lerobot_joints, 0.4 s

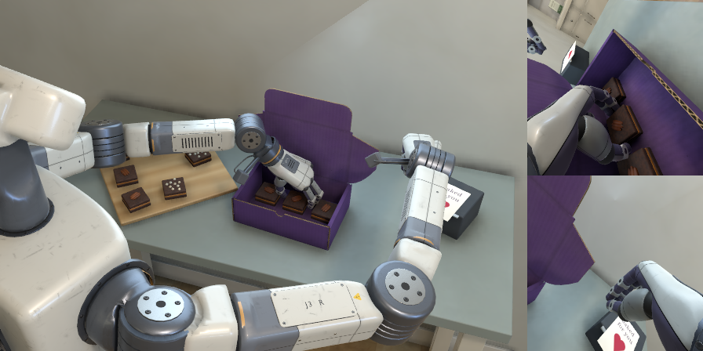R joints 76 37 -73 61 89 -36 -16, 785 -216 985, 30 17 -94, 80 49 34, 0, tips 15 42 124, 21 53 126, 4 52 125, -13 51 121, -28 53 109. L joints 65 16 -72 64 74 -50 -39, 678 1 845, 25 7 -97, -27 96 0, 55, tips 15 -11 124, 24 -81 125, 6 -81 125, -10 -41 63, -21 -39 56. Torso joints 686. Camera -180 -611 1835, 58 48 -66, 64 -77 -1
{"right_j1.pos": 76.2, "right_j2.pos": 36.9, "right_j3.pos": -72.7, "right_j4.pos": 60.7, "right_j5.pos": 89.1, "right_j6.pos": -36.2, "right_j7.pos": -16.0, "right_grip.pos": 0, "right_thumb_x.pos": 14.7, "right_thumb_y.pos": 42.5, "right_thumb_z.pos": 124.3, "right_index_x.pos": 21.0, "right_index_y.pos": 52.7, "right_index_z.pos": 126.0, "right_middle_x.pos": 4.4, "right_middle_y.pos": 52.0, "right_middle_z.pos": 124.9, "right_ring_x.pos": -12.7, "right_ring_y.pos": 50.6, "right_ring_z.pos": 121.3, "right_little_x.pos": -27.6, "right_little_y.pos": 52.8, "right_little_z.pos": 109.4, "left_j1.pos": 65.1, "left_j2.pos": 16.3, "left_j3.pos": -71.7, "left_j4.pos": 64.1, "left_j5.pos": 73.6, "left_j6.pos": -50.0, "left_j7.pos": -39.0, "left_grip.pos": 57, "left_thumb_x.pos": 14.7, "left_thumb_y.pos": -10.8, "left_thumb_z.pos": 124.2, "left_index_x.pos": 24.0, "left_index_y.pos": -80.7, "left_index_z.pos": 125.3, "left_middle_x.pos": 6.3, "left_middle_y.pos": -80.9, "left_middle_z.pos": 125.2, "left_ring_x.pos": -9.6, "left_ring_y.pos": -41.1, "left_ring_z.pos": 62.8, "left_little_x.pos": -21.4, "left_little_y.pos": -39.3, "left_little_z.pos": 56.5, "t1.pos": 685.9}

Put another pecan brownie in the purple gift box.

{"right_j1.pos": 76.3, "right_j2.pos": 37.0, "right_j3.pos": -72.8, "right_j4.pos": 60.8, "right_j5.pos": 89.0, "right_j6.pos": -36.2, "right_j7.pos": -15.8, "right_grip.pos": 0, "right_thumb_x.pos": 15.1, "right_thumb_y.pos": 46.2, "right_thumb_z.pos": 123.1, "right_index_x.pos": 20.7, "right_index_y.pos": 50.0, "right_index_z.pos": 124.1, "right_middle_x.pos": 4.4, "right_middle_y.pos": 51.5, "right_middle_z.pos": 124.7, "right_ring_x.pos": -12.7, "right_ring_y.pos": 50.6, "right_ring_z.pos": 121.3, "right_little_x.pos": -27.5, "right_little_y.pos": 52.7, "right_little_z.pos": 109.4, "left_j1.pos": 68.0, "left_j2.pos": 18.4, "left_j3.pos": -70.9, "left_j4.pos": 69.2, "left_j5.pos": 73.2, "left_j6.pos": -54.3, "left_j7.pos": -35.1, "left_grip.pos": 58, "left_thumb_x.pos": 14.8, "left_thumb_y.pos": -10.2, "left_thumb_z.pos": 124.2, "left_index_x.pos": 24.0, "left_index_y.pos": -80.9, "left_index_z.pos": 125.3, "left_middle_x.pos": 6.3, "left_middle_y.pos": -81.2, "left_middle_z.pos": 125.2, "left_ring_x.pos": -9.7, "left_ring_y.pos": -41.3, "left_ring_z.pos": 62.8, "left_little_x.pos": -21.2, "left_little_y.pos": -39.3, "left_little_z.pos": 56.4, "t1.pos": 686.0}
